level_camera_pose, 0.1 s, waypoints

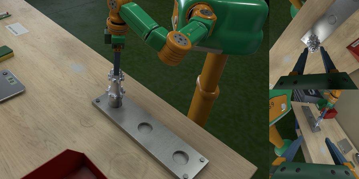R -6 407 1051, 4 61 -79, -92 -28 -26, 80. L -20 532 708, -1 100 -1, 7 -1 -100, 42. Camera 1628, 5 66 75, 100 -8 0
R499602513504561421408472474080 L495633427499600499507499400042

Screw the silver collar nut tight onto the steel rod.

L496632427499600499506499400046
